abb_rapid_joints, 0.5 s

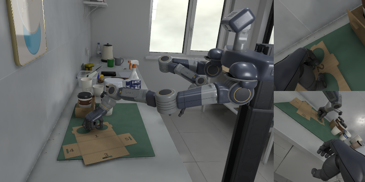R joints 15 86 -118 143 24 -101 119, 296 -50 61, 17 4 -99, 96 23 17, 47, tips 15 16 124, 21 78 125, 4 77 125, -12 78 122, -27 80 109. L joints 1 78 -85 29 44 -65 70, 735 127 4, 1 1 -100, -86 -51 -1, 15, tips 17 -24 106, 18 -65 108, 6 -44 72, -10 -40 64, -21 -39 58. Torso joints 546. Base. Camera 437 1084 584, 8 -94 -33, -99 -10 6
T_ROB_R: MoveAbsJ [14.9,85.6,-117.6,143.2,24.2,-101.5,119.2], vmax, fine, tool0;
T_ROB_R: g_MoveTo 46.6;
T_ROB_R: Set_thumb [14.8,15.8,124.2];
T_ROB_R: Set_index [21.0,77.7,125.4];
T_ROB_R: Set_middle [4.1,77.1,124.9];
T_ROB_R: Set_ring [-12.4,78.2,121.8];
T_ROB_R: Set_little [-27.4,80.3,109.3];
T_ROB_L: MoveAbsJ [1.3,77.6,-84.8,29.2,43.7,-64.8,69.7], vmax, fine, tool0;
T_ROB_L: g_MoveTo 15.1;
T_ROB_L: Set_thumb [17.2,-24.2,106.2];
T_ROB_L: Set_index [17.7,-65.1,107.5];
T_ROB_L: Set_middle [6.4,-43.6,72.4];
T_ROB_L: Set_ring [-9.9,-40.0,64.4];
T_ROB_L: Set_little [-21.3,-39.2,58.1];
Set_torso [546.2];
Set_base [0.0,0.0,0.0];

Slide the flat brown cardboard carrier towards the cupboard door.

T_ROB_R: MoveAbsJ [14.9,85.6,-117.6,143.2,24.2,-101.5,119.3], vmax, fine, tool0;
T_ROB_R: g_MoveTo 46.5;
T_ROB_R: Set_thumb [14.5,15.7,124.4];
T_ROB_R: Set_index [20.9,77.5,126.2];
T_ROB_R: Set_middle [4.1,77.3,124.9];
T_ROB_R: Set_ring [-12.5,77.9,121.7];
T_ROB_R: Set_little [-27.2,80.4,109.1];
T_ROB_L: MoveAbsJ [3.6,78.0,-84.7,34.4,43.4,-66.7,69.8], vmax, fine, tool0;
T_ROB_L: g_MoveTo 0.1;
T_ROB_L: Set_thumb [17.3,-26.2,106.0];
T_ROB_L: Set_index [18.5,-60.0,106.3];
T_ROB_L: Set_middle [6.4,-43.6,66.6];
T_ROB_L: Set_ring [-9.9,-40.0,59.3];
T_ROB_L: Set_little [-20.5,-39.5,54.4];
Set_base [0.0,0.1,0.0];
